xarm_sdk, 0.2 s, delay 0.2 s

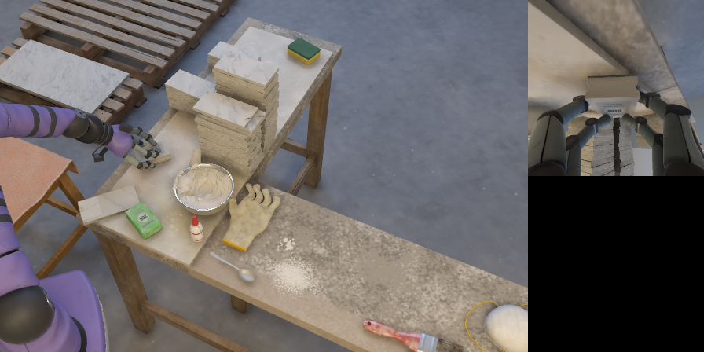R 377 513 26, 68 6 -73, -9 100 0, 50, tips 18 -35 147, 18 31 146, -18 16 143, -18 -15 144. Camera 353 -619 1245, 19 60 -78, 95 -31 -1
arm.set_servo_cartesian([376.7, 512.7, 26.2, 179.8, 43.0, -175.0])
arm.set_gripper_position(334)
arm.move_thumb(18.0, -35.0, 147.2)
arm.move_index(18.4, 30.5, 146.2)
arm.move_middle(-18.4, 15.8, 143.5)
arm.move_ring(-18.4, -15.4, 143.6)

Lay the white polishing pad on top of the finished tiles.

arm.set_servo_cartesian([382.3, 520.7, 53.2, 180.4, 43.0, -172.9])
arm.set_gripper_position(233)
arm.move_thumb(18.7, -18.1, 144.1)
arm.move_index(17.4, 13.2, 142.4)
arm.move_middle(-18.4, 13.1, 143.0)
arm.move_ring(-18.4, -13.8, 143.2)
